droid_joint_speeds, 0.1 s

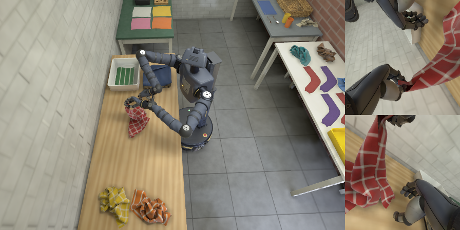R joints 112 20 -112 122 70 -101 137, 467 -102 107, 11 -10 -99, 79 -60 15, 51, tips 15 14 124, 21 80 126, 4 80 125, -13 81 122, -28 82 109. L joints 95 37 -91 108 35 -27 -12, 628 -7 247, 93 -14 -34, 12 99 -8, 0, tips 16 -48 120, 22 -59 126, 4 -54 124, -12 -51 122, -28 -53 109. Torso joints 589. Base. Camera 660 885 1423, -23 -48 -85, -90 44 -1

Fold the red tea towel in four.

[-0.48, -0.37, -0.02, -0.48, -0.23, -0.44, 0.39, 0.47, 0.000, 0.000, 0.000, 0.000, 0.000, 0.000, 0.000, 0.000, 0.000, 0.000, 0.000, 0.000, 0.000, 0.000, 0.000, -0.02, 0.00, 0.01, 0.01, -0.03, -0.01, 0.01, 1.00, 0.000, 0.000, 0.000, 0.000, 0.000, 0.000, 0.000, 0.000, 0.000, 0.000, 0.000, 0.000, 0.000, 0.000, 0.000, 0.008, 0.000, 0.000, 0.00]
